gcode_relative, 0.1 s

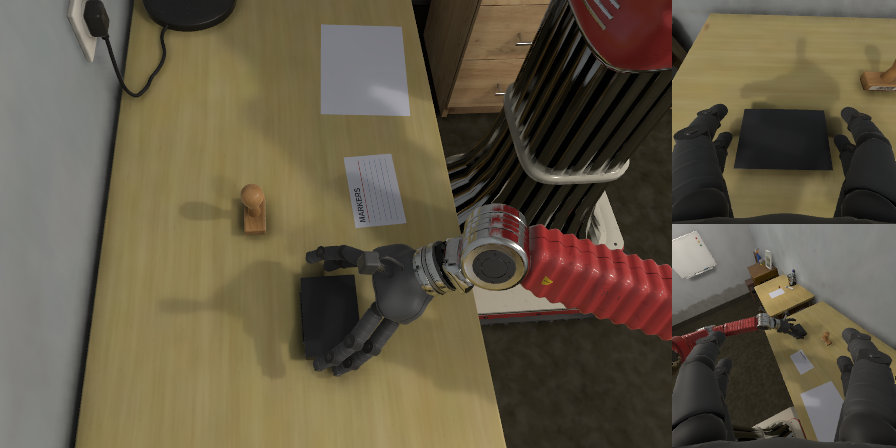R 386 27 428, 23 89 -39, 91 -34 -24, 126, tips 18 -74 147, 18 74 147, -18 74 147, -18 -74 147. L 537 452 31, 75 1 -66, 1 -100 -1, 126, tips 18 72 147, 18 -72 147, -18 -72 147, -18 71 146. Camera 580 714 730, -8 -49 -87, -100 8 5

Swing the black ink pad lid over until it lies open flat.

T2 G91 G1 X-6.4 Y0.0 Z0.7
